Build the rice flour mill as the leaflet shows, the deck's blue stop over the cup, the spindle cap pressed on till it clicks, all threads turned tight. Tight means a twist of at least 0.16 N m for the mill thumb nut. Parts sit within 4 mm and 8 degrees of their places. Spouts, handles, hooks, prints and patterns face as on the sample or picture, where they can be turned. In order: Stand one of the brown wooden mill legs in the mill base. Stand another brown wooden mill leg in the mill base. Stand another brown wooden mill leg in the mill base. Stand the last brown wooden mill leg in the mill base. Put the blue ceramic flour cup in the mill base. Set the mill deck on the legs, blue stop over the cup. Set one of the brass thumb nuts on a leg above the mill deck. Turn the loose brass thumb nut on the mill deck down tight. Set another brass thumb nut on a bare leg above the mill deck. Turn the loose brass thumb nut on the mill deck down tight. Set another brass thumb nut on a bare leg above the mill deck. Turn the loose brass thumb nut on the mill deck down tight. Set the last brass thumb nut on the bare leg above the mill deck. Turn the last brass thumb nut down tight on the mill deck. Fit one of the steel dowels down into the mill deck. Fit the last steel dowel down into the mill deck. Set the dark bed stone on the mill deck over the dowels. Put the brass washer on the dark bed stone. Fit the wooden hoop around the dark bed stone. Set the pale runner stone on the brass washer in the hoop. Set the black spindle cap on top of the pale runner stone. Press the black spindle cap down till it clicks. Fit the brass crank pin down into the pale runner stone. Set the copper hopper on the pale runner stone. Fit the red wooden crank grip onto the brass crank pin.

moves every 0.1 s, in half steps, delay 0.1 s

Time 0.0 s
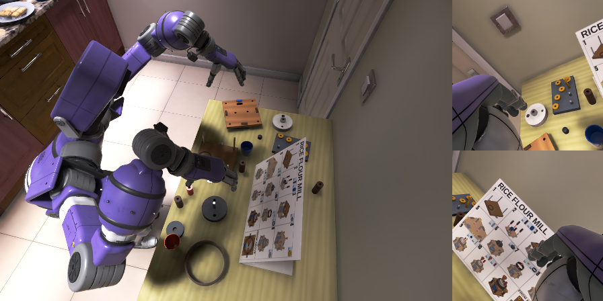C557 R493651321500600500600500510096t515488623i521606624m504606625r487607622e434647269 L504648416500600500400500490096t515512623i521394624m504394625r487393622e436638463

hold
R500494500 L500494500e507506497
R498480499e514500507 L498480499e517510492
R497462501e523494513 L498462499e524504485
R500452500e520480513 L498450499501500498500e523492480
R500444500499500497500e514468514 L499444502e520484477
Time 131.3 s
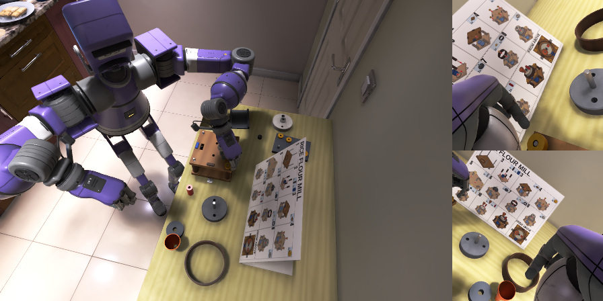C557 R433658311500600500598500482028t515517624i515576625m506544574r490540566e341639316 L507702365500600501442499581025t515481624i515425625m506456574r490460566e521657456

L500500500
hold
L500504500
L500512500499500502500
L500516500
L500516500
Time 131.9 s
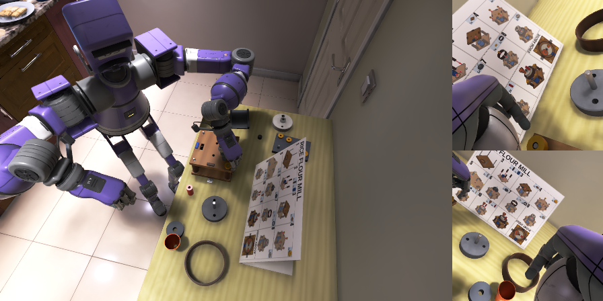C557 R433658311500600500598500482028t515517624i515576625m506544574r490540566e341639316 L507703365500600500442500581025t515481624i515425625m506456574r490460566e521658456

L500512500498500499500
hold
hold
hold
Lt500497500i500504500
hold
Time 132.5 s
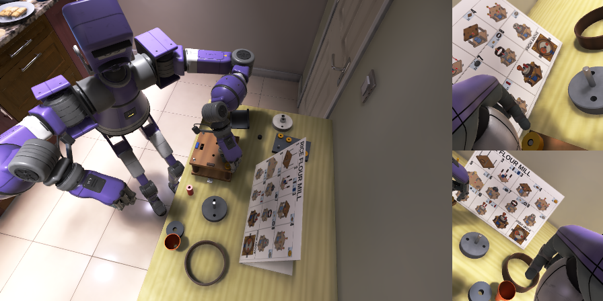C557 R433658311500600500598500482028t515517624i515576625m506544574r490540566e341639316 L507705365500600499442500581025t515481624i515426625m506456574r490460566e520659457

Lt500496500i500504500
Lt500496500i500504500
Li500504500
Lt500497500i500504500
Lt500496500i500504500
Li500504500
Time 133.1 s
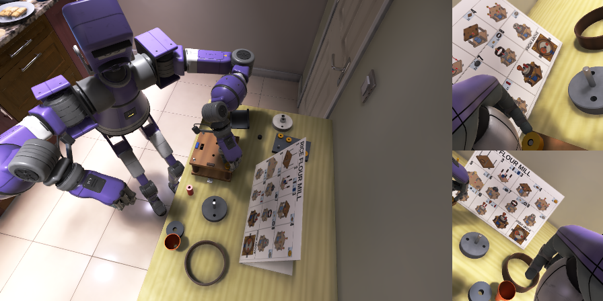C557 R433658311500600500598500482028t515517624i515576625m506544574r490540566e341639316 L507705365500600499442500581013t515473624i516434625m506456574r490460566e520659457

Lt500496500i500504500
Lt500501500i500505500
Lt500496499i500505499
Lt502478493i503521492m500500498r500499498
Lt504463484i507534482m500500497r500500497
Lt505458478i508539476m500500497r500500497
Lm500500497r500500497
Lt505458478i509539476m500500497r500500497
Lm500500497r500500497
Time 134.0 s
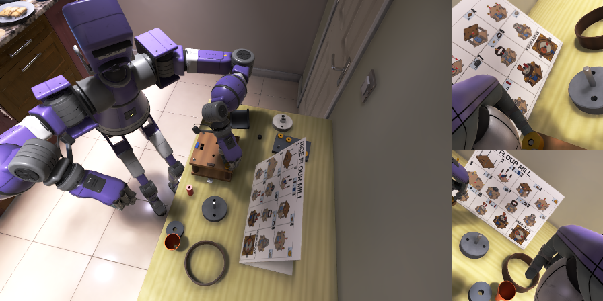C557 R433658311500600500598500482028t515517624i515576625m506544574r490540566e341639316 L507705366500600499442501581008t516470624i516438625m507456570r490460561e520659457

Lt504459479i508540476m500500497r500499497
hold
L500500500500506500500i509540476m500500497r500499498
L500500500500520500500
L501500498500534500500m500500497r500499498
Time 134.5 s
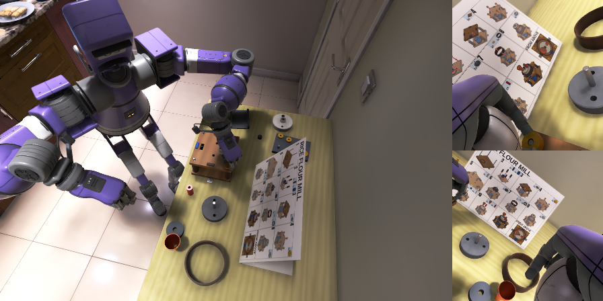C557 R433658311500600500598500482028t515517624i515576625m506544574r490540566e341639316 L507705365500600499444501583008t516470624i515438625m507456566r490458557e520659458

L501500498500538500500
L501500498500538500500
L498500499500540500500t500459479m500499499r500499500
L498500499500534500500
L498500499500520500500
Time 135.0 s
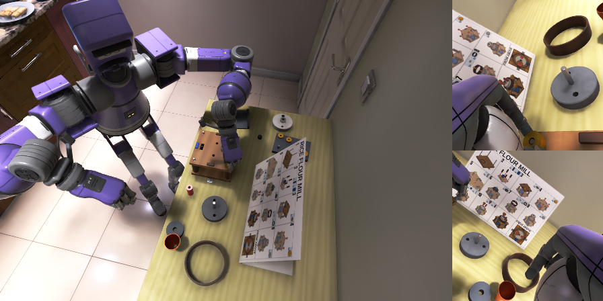C557 R433658311500600500598500482028t515517624i515576625m506544574r490540566e341639316 L507705366500600500472500596008t521469624i515438625m507456563r490457556e520659462

hold
Lt496460479i509541476
hold
L498500499499506502500t495460479i509541475
L498500499500520500500
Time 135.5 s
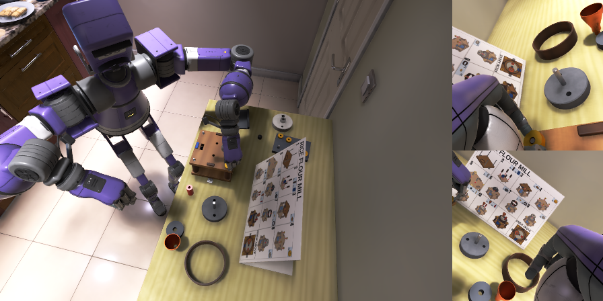C557 R433658311500600500598500482028t515517624i515576625m506544574r490540566e341639316 L507705366500600500480500598008t522469624i515438625m507455563r490457556e520659463

L499500497500534500500
L501500498502540501500t494460479i509542475e501490498
L501500498500534500500
L501500498500520500500t493460479i509542474
hold
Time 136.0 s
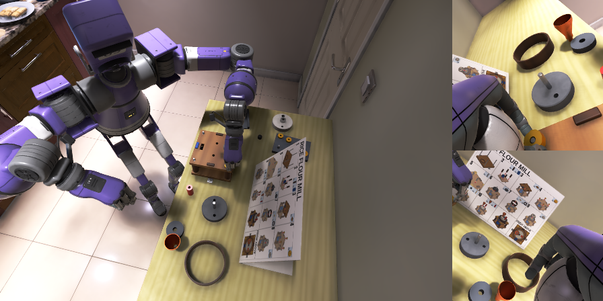C557 R433658311500600500598500482028t515517624i515576625m506544574r490540566e341640316 L508705365501600500506500600006t517468623i515438625m507455563r490457556e520657463

Lt502463481
Lt509485492i508536479
hold
Lt510486493i507533479
Lt510484491i508536476
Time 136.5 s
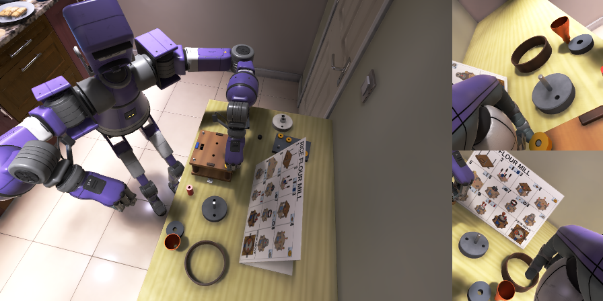C557 R433658310500600500598500482028t515517624i515576625m506544574r490540566e341640316 L509705364500600499508501600000t509444614i517446623m507454562r490457556e520657462

L498498503500500500500
Lt510484490i508537476
Lt511483490
Lt510483489i508534478
hold
Lt508493495i506523487m500501502r500501502
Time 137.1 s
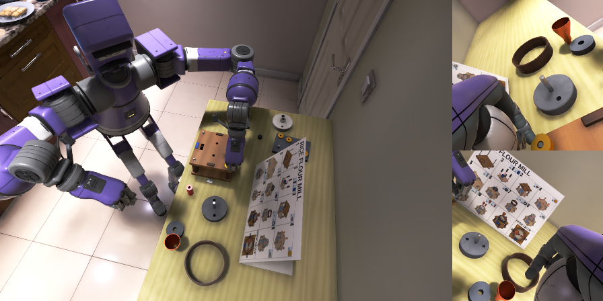C557 R433658310500600500598500482028t515517624i515576625m506544574r490540566e341640316 L509705363500600498508502600000t508444615i517449623m507454563r490457556e520658462

Lt504516504i502499500m500503505r500502506
Lt501534507i500478504m500501507r500502506
Lt501534506i500475504m499501509r500501506
Lt505528505i499479502r500501505
Li499493499m500500504
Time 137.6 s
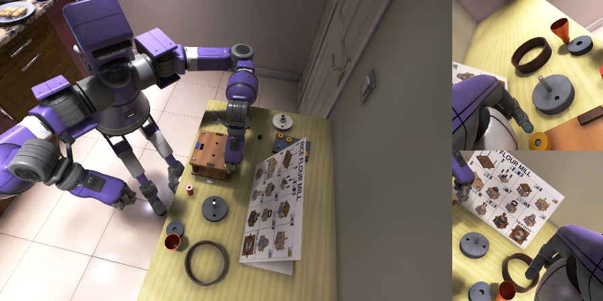C557 R433658311500600500598500482028t515517624i515576625m506544574r490540566e341640316 L508705364500600499508501600024t511479622i517424628m506457573r490459565e520658463

Lt503503501i499500499
Lt501498501i499502499
hold
hold
L493502503
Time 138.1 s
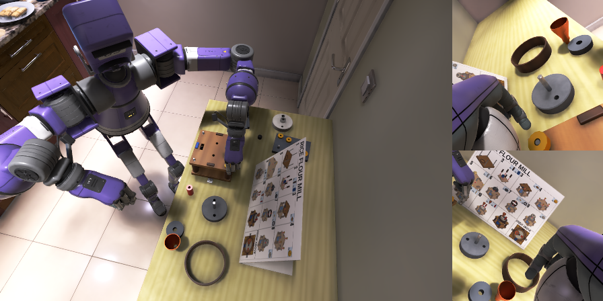C557 R433658311500600500598500482028t515517624i515576625m506544574r490540566e341640316 L508705364500600499508501600026t514482624i516425626m506456574r490460566e520658463

L487502508502500501500t501499501i499501499
L490502508
L495498504
hold
hold
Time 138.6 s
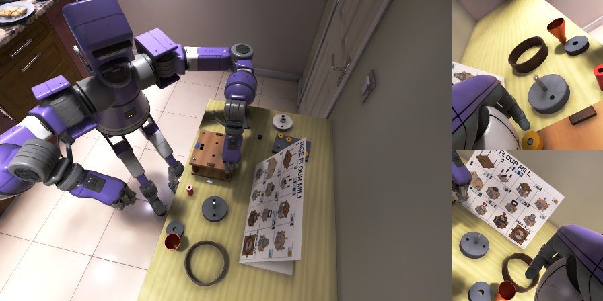C557 R433658311500600500598500482028t515517624i515576625m506544574r490540566e341640316 L506705366500600500508500600025t515481624i515426625m506456574r490460566e520658463

hold
L500494500
L500488500
L500486500
L500486500
L500490500500490500500
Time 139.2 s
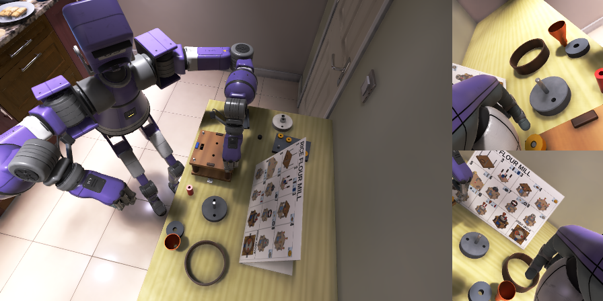C557 R433658311500600500598500482028t515517624i515576625m506544574r490540566e341640316 L506703366500600500508500600025t515481624i515426625m506456574r490460566e520657463

L500496500500478500500
L500500500500470500500
L500500500500466500500
L501500498500462500500
L500500500500462500500
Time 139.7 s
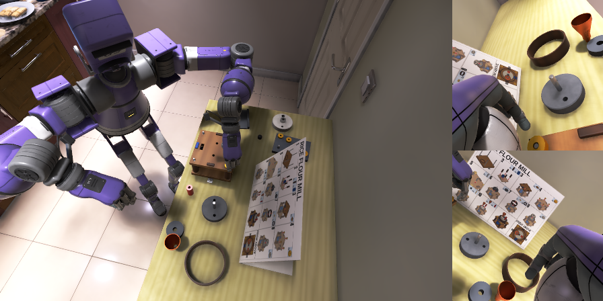C557 R433658311500600500598500482028t515517624i515576625m506544574r490540566e341640316 L507702365500600500480500598025t515481624i515426625m506456574r490460566e520657463

L500500500500462500500
L502500501500462500500e503492485
L500500500500464500500
L500500500500468500500
L500500500500474500500
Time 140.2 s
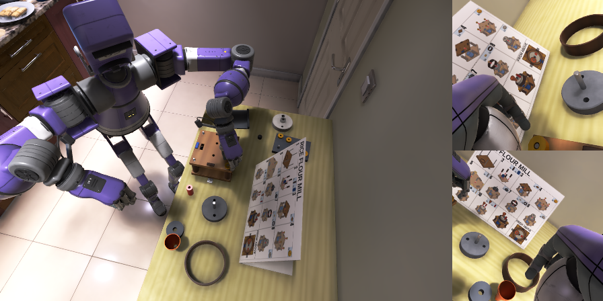C557 R433658311500600500598500482028t515517624i515576625m506544574r490540566e341640316 L507702366500600499452500588025t515481625i515426625m506456574r490460566e521656460

L500500500500480500500
L500500500500488500500
hold
hold
L498510499503502499500
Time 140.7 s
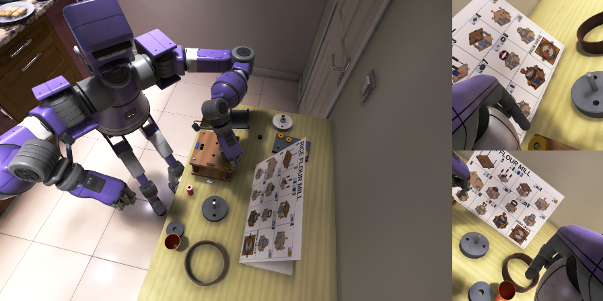C557 R433658311500600500598500482028t515517624i515576625m506544574r490540566e341640316 L507702366500600499441501581025t515481625i515426625m506456574r490460566e521656457

L498518499
L500520500
L500514500
hold
L500502500
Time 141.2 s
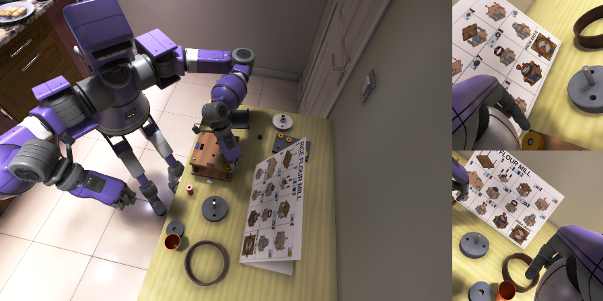C557 R433658311500600500598500482028t515517624i515576625m506544574r490540566e341640316 L507705366500600500442500582025t515481624i515426625m506456574r490460566e521658456

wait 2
Lt500495500i500505500
hold
Lt500495500i500505500
Lt500494500i500505500
Li500501500
L500502500t500494500
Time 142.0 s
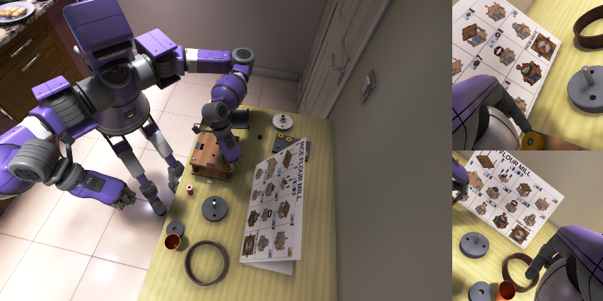C557 R433658311500600500598500482028t515517624i515576625m506544574r490540566e341640316 L506705365500600500442500582017t515476625i515431626m506456574r490460566e521658456

Lt500494500
Lt500493500
Lt500493499
Lt500492499
Lt501490497i501508498
Lt503474490i504524492m500500497r500500498
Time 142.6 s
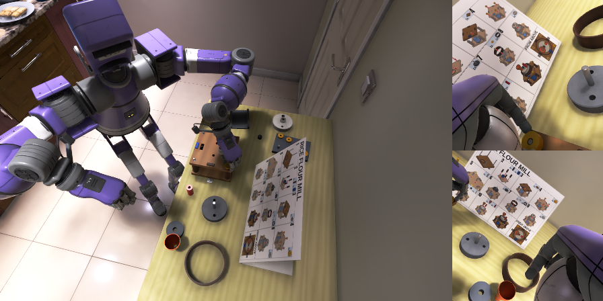C557 R433658311500600500598500482028t515517624i515576625m506544574r490540566e341640316 L506705366500600501442499582010t515469625i515433625m506456574r490460566e521658456

Lt505460480i506536483r500500497
Lt506456476i507539479m500500497r500500497
Lm500500497r500500497
Lm500500497r500500497
Lm500500497r500500497
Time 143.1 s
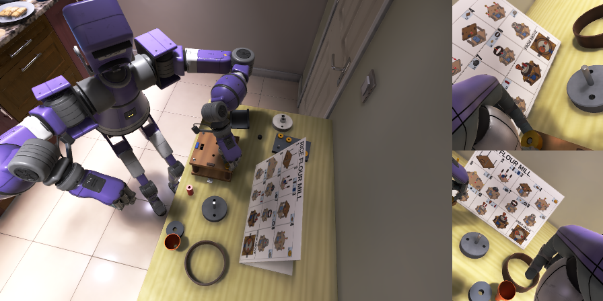C557 R433658311500600500598500482028t515517624i515576625m506544574r490540566e341640316 L506705366500600501442499582006t514467624i516436624m507456569r490460561e521658456

Lm500500497r500500497
hold
L504502498500508500500t507458476m500500497r500499497
L504500498500524500500
L504500498500534500500
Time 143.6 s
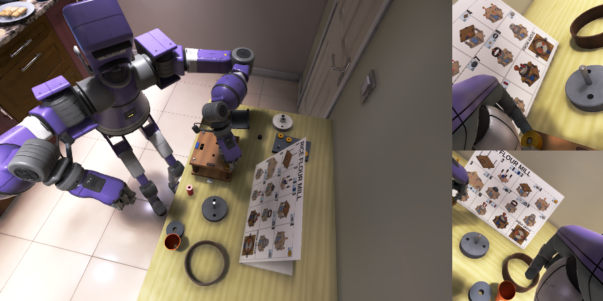C557 R433658311500600500598500482028t515517624i515576625m506544574r490540566e341640316 L506705366500600501449499586006t515467624i515435624m507456565r490459557e521658458

L504500498498538499500m500499498r500499499
L502502497498538499500
L502502497500540500500
L501500496500532500500
hold
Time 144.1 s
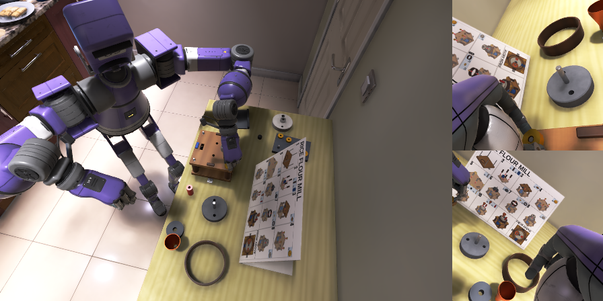C557 R433658311500600500598500482028t515517624i515576625m506544574r490540566e341640316 L507705366500600501476499597006t522466624i515436624m507455563r490458556e520658462

Lt497459477r500499500
hold
hold
L498500496500518500500e500490500
L499502494500534500500t496459477
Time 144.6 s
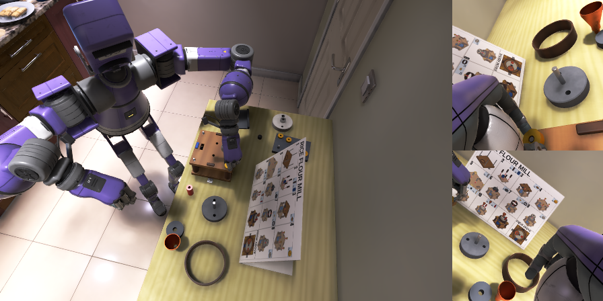C557 R433658311500600500598500482028t515517624i515576625m506544574r490540566e341640316 L507705366501600501484499599006t522466624i515436624m507455563r490457556e520657463

L501502496499540502500
L501500496499538502500t493459477
L499500494499526502500i508539478
L496500495500512500500
Lt489459477
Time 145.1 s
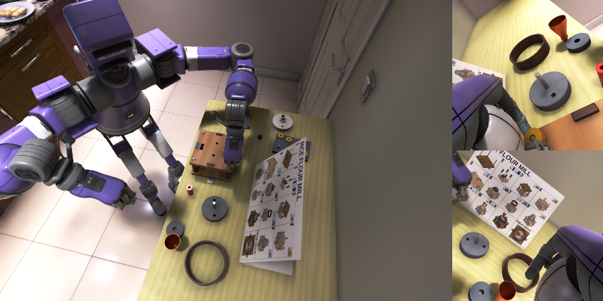C557 R433658311500600500598500482028t515517624i515576625m506544574r490540566e341640316 L508705366500600500507499600005t526466624i515436624m507455563r490457556e520657463

hold
L498500496500504500500t488459477
L498500496500512500500
L499500494499522502500
L499500494499526502500t487460477i507540477
L499500494500524500500
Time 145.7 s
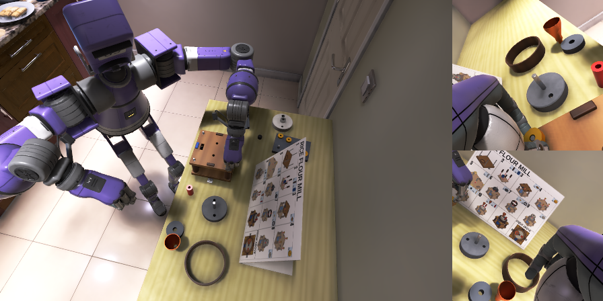C557 R433658311500600500598500482028t515517624i515576625m506544574r490540566e341640316 L508705366500600501516499599005t525466624i515436624m507455563r490457556e520657463

L499500494500518500500
hold
hold
hold
L501500498500500500500
